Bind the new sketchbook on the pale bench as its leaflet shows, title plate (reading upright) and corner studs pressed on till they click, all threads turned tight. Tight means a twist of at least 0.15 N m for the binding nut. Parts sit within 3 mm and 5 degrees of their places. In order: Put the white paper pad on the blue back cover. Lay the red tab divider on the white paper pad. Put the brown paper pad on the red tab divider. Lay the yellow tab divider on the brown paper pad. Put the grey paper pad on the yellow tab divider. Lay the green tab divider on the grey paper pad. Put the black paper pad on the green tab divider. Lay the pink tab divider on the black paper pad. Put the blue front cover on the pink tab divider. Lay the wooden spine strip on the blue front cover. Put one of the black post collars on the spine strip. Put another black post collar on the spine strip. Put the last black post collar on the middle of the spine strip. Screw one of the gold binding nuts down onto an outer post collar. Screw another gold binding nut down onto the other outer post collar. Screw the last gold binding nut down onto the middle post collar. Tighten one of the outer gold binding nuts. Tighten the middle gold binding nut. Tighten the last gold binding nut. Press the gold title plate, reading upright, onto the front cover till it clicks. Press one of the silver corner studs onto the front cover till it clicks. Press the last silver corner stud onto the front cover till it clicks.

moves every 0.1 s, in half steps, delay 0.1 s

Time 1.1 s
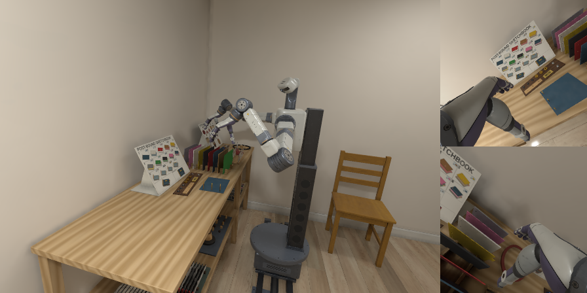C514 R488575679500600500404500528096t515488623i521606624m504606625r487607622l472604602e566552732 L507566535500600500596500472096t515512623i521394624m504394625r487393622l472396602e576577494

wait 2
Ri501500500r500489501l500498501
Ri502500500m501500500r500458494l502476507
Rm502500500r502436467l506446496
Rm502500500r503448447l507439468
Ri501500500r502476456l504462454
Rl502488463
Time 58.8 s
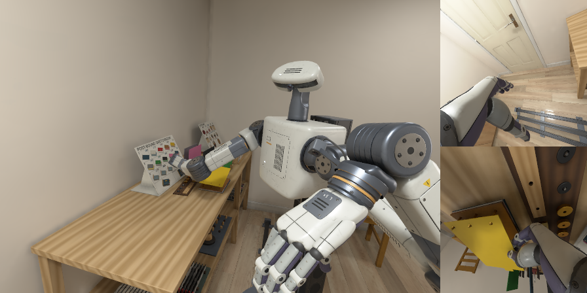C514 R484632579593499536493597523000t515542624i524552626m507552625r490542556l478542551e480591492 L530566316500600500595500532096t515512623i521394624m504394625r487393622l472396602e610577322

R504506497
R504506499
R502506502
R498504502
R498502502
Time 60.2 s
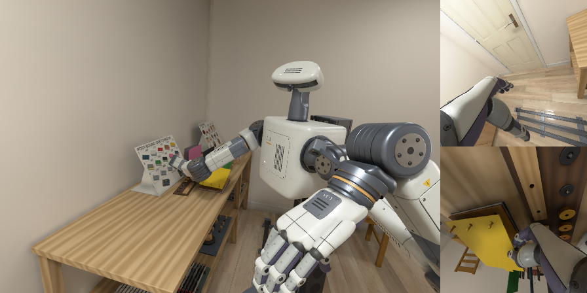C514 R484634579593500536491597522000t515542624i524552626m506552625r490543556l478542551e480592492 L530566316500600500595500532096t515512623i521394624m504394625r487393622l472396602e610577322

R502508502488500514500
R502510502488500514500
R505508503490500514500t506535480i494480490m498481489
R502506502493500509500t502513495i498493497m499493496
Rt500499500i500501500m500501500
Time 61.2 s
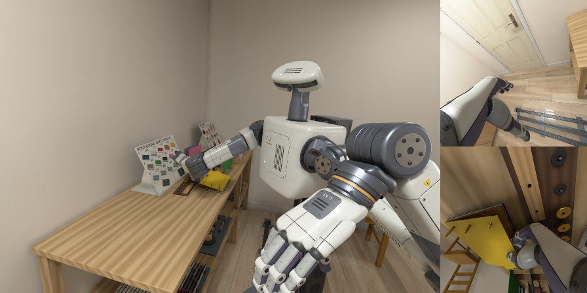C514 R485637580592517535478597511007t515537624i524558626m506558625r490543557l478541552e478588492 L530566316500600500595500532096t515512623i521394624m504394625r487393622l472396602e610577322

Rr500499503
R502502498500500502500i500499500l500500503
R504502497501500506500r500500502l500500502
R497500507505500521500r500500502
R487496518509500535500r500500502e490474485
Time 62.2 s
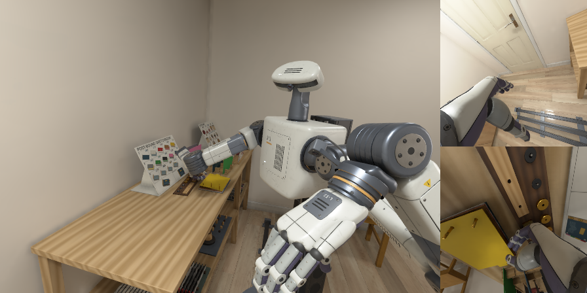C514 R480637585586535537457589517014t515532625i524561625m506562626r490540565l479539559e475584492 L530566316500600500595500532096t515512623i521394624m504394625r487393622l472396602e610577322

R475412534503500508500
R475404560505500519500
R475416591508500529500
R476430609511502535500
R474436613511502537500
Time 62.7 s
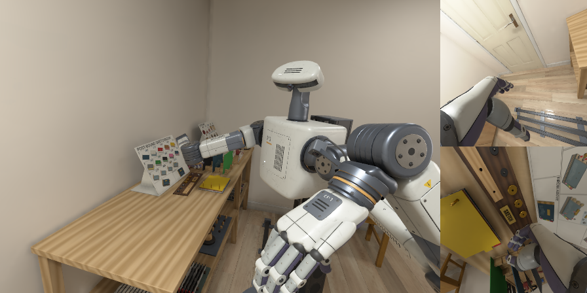C514 R474620597581544538446582520014t515533625i524561625m506561626r490540566l479539559e470573500 L530566316500600500595500532096t515512623i521394624m504394625r487393622l472396602e610577322

R472436613512502539500
R470438612512502541500
R468440614512502543500
R467446616513500545500
R463450619515500546500
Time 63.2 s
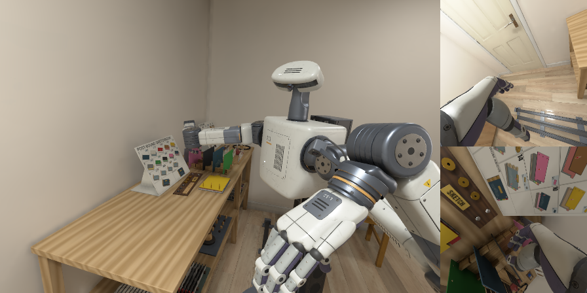C514 R466605625564565541424558529014t515533625i524561625m506561626r490540566l479539559e469559522 L530566316500600500595500532096t515512623i521394624m504394625r487393622l472396602e610577322

R459456617515502548500
R456464616516502550500
R452470614516502552500
R452480610515502548500
R452494602512500541500
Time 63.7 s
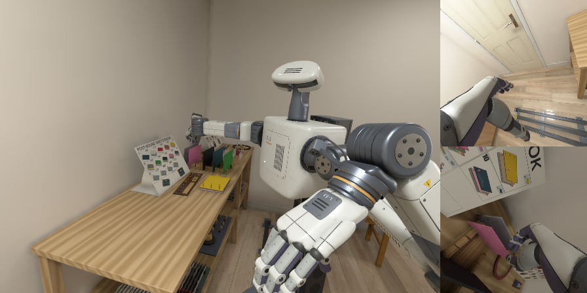C514 R455595654536580549408519535014t515533625i524561625m506561626r490540566l479539559e476549545 L530566316500600500595500532096t515512623i521394624m504394625r487393622l472396602e610577322

R467522567507500523500
R484544529
R492538503503498504500
hold
R498502498
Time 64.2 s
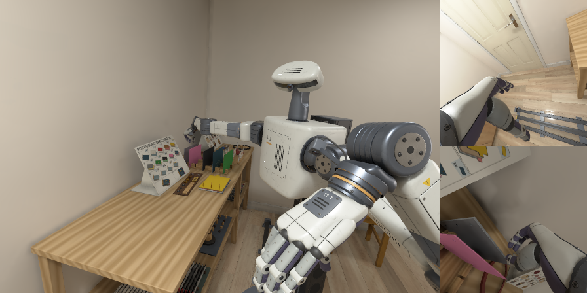C514 R449600669521582553407500536014t515533625i524561625m506561626r490540566l479539559e486552559 L530566316500600500595500532096t515512623i521394624m504394625r487393622l472396602e610577322

hold
hold
hold
hold
hold
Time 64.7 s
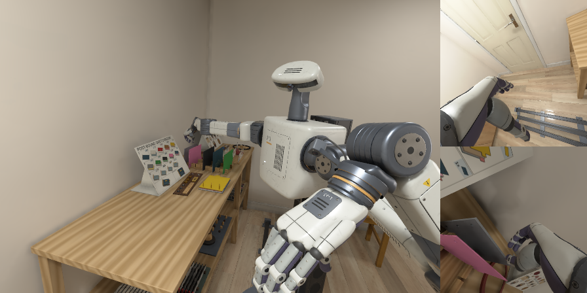C514 R448600669520582554407500536014t515533625i524561625m506561626r490540566l479539559e486552559 L530566316500600500595500532096t515512623i521394624m504394625r487393622l472396602e610577322

R500534500
R498566500
R498570500
R498548500t500506500i500496501m500495500
R500522500
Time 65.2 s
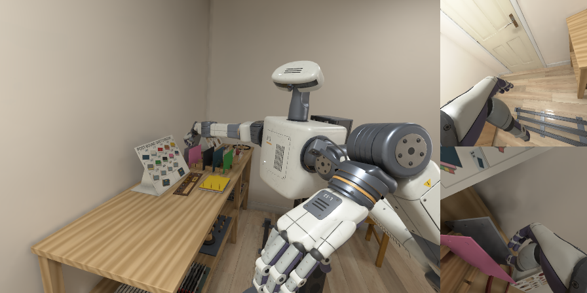C514 R448610669520582554407500536014t515533625i524561625m506561626r490540566l479539559e487557560 L530566316500600500595500532096t515512623i521394624m504394625r487393622l472396602e610577322

Rt500506500i500495500m500494500
Rt500506499i500493499m500494499
R500496500t500506499i500493499m500494499
R498480500t500511496i499495498m500496497
R500454500t503530486i497488494m499488493r500500498l500500498
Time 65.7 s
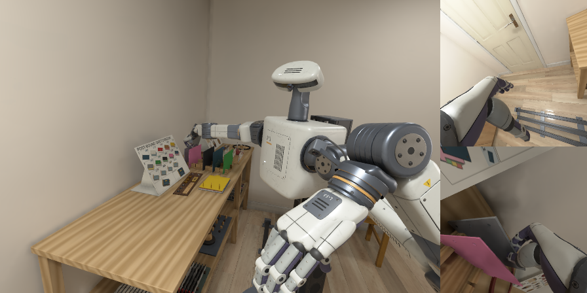C514 R448612669520582554407500536002t515538625i524555626m506555626r490540566l479539559e488558561 L530566316500600500595500532096t515512623i521394624m504394625r487393622l472396602e610577322

R500422498t506545472i495480489m498481487r500500497
R502394498t507547468i494476487m497477485l501500497
R500378498r500500497
R502368500500500498500t508545470r500500497l501501498e499446496
R505366493499502494500l500500498
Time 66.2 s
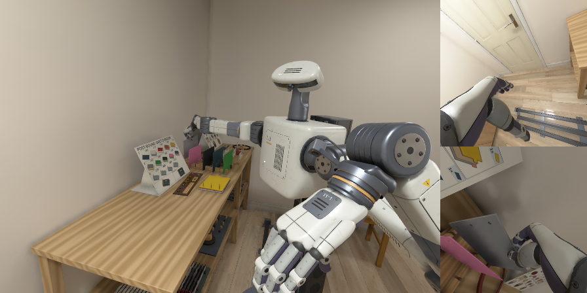C514 R448593669520582554407500536000t515542624i523555625m507555625r490540563l479539556e485548559 L530566316500600500595500532096t515512623i521394624m504394625r487393622l472396602e610577322

R510372482498502488500r500500497l500500498
R521406452494502473500
R535448422491504453500r500501497l500501498
R544490401487506441500
R545516394486506435500
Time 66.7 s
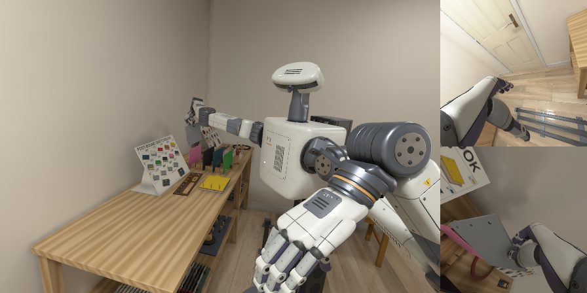C514 R453567660535579550409517537000t516542624i523555625m507555625r490540559l479540554e482537553 L530566316500600500595500532096t515512623i521394624m504394625r487393622l472396602e610577321

R546532390486506433500r500501498l500501498
R548540388486506433500
R548552384486506435500
R545564382486506435500r499502499e476594421
R541580383487506439500e488608419
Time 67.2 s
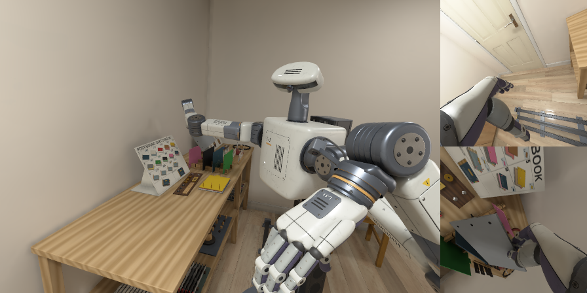C514 R466572633574554541433564536000t516542624i523555625m507555625r490541556l478541551e471549534 L530566316500600500595500532096t515512623i521394624m504394625r487393622l472396602e610577321

R542590387487506441500
R541600391488506445500
R541602391488506447500
R537606393488506449500
R535608398489506453500
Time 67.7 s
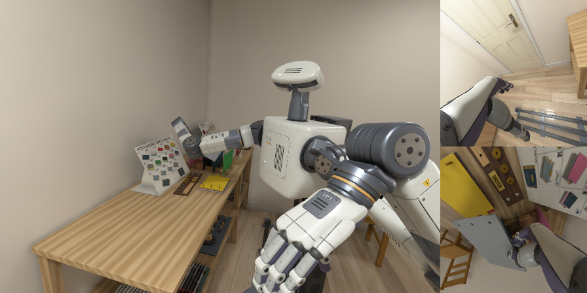C514 R476591605593518534472591531000t516541624i523555625m507554625r490543556l478542551e471575513 L530566316500600500595500532096t515512623i521394624m504394625r487393622l472396602e610577322

R535614406490504463500
R534614412494504473500
R526596429496502484500
R518570447
R510538470
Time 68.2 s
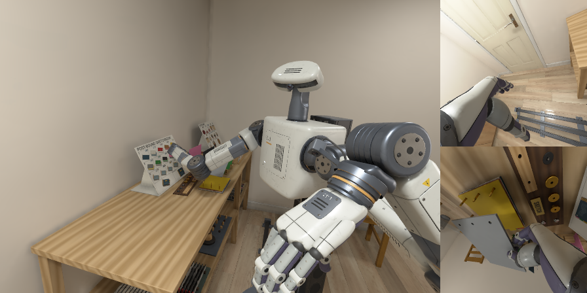C514 R483616583595493531499597526000t516541624i523555625m507554625r490543556l478542551e480594498 L530566316500600500595500532096t515512623i521394624m504394625r487393622l472396602e610577322

hold
R502502500
hold
hold
hold
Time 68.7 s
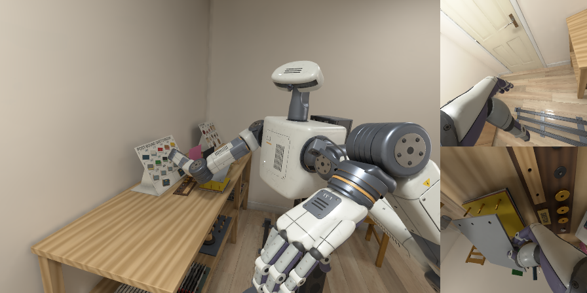C514 R485621579595493530499597525000t516541624i523555625m507554625r490543556l478542551e482596495 L530566316500600500595500532096t515512623i521394624m504394625r487393622l472396602e610577322

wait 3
R500520502489504496500
R503540504483506494500
R503544504485506496500
R502532502
R500520500t506545470m497478487
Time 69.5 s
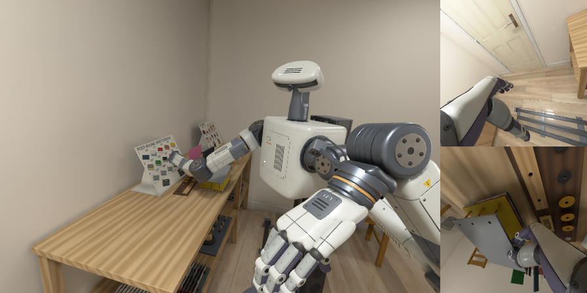C514 R485627580596493528503598518000t516541624i523555625m507554625r490543556l478542551e482596499 L530566316500600500595500532096t515512623i521394624m504394625r487393622l472396602e610577322

R500516500
R500512502
R500510502
R498506502
R498506498
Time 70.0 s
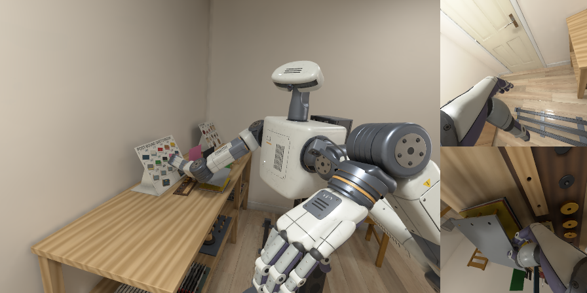C514 R485631580596493528502599517000t516541624i523555625m507554625r490543556l478542551e482597500 L530566316500600500595500532096t515512623i521394624m504394625r487393622l472396602e610577322

R499504496
R501506496
R504504497
R504504499
R502504502
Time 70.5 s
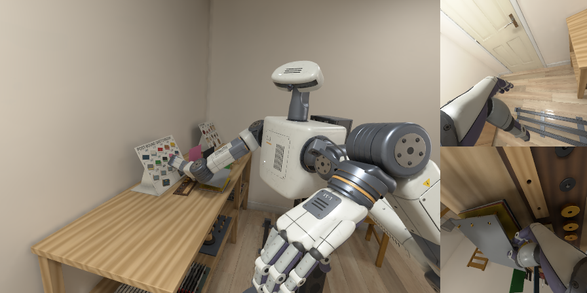C514 R485632579596493528502599517000t516541624i523555625m507554625r490543556l478542551e483597500 L530566316500600500595500532096t515512623i521394624m504394625r487393622l472396602e610577322

R500504502
hold
hold
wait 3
R500500500500500498500
hold
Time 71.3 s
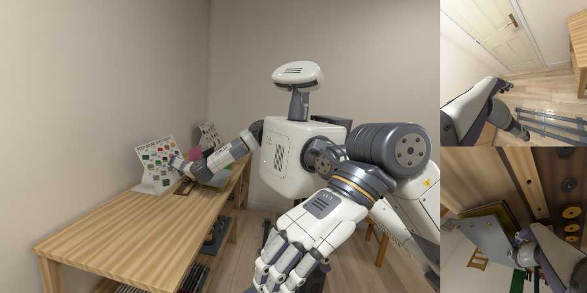C514 R485633579596493528502599517000t516541624i523555625m507554625r490543556l478542551e483598501 L530566316500600500595500532096t515512623i521394624m504394625r487393622l472396602e610577322

hold
R500498502
hold
R500498500
hold
R500500500498500500500
R500504500497500505500
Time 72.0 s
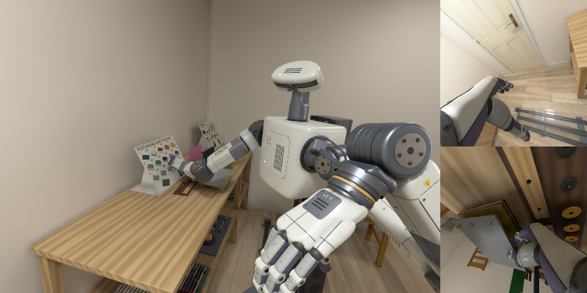C514 R485633580596492528503599517000t516541624i523555625m507554625r490543556l478542551e483598501 L530566316500600500595500532096t515512623i521394624m504394625r487393622l472396602e610577322

R502506502493500507500
R502508502491500509500
R502508502491500509500t504536480i496481491m498483490
R500504502495500507500t501513495i499493497m499494497
Rt500499500i500501500m500501500
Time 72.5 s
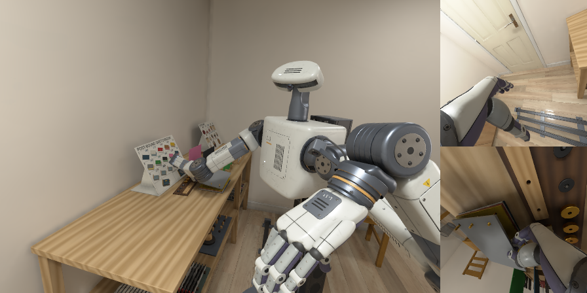C514 R485635580596500528496599511000t516541624i523555625m506554625r490543556l478542551e482596501 L530566316500600500595500532096t515512623i521394624m504394625r487393622l472396602e610577322

R500500500t500497500i500503500m501503500
Rt500496500i500505500m501505500
Rt499492500i500507500m500507500r500498504l500499504
Rt499494500i500507500m499506500r500499504l500499503
Rt500497500m499505500r500498507l501498506
